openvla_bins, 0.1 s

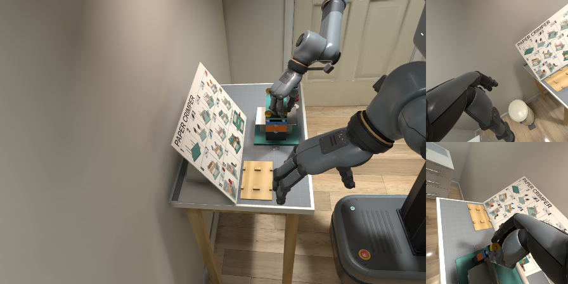R 239 -103 1020, 11 72 68, -85 43 -32, 17, tips 16 27 123, 25 59 124, 6 61 124, -14 43 56. L 180 73 541, 14 71 69, 99 -4 -16, 96, tips 17 13 122, 29 -106 123, 6 -107 125, -18 -107 121. Base. Camera 1609, -14 -71 -69

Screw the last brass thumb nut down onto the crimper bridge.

128 127 128 133 155 154 5 128 128 128 128 128 128 128 128 128 128 128 128 128 128 128 128 128 128 255 128 128 128 128 128 128 128 128 128 128 128 128 128 128 128
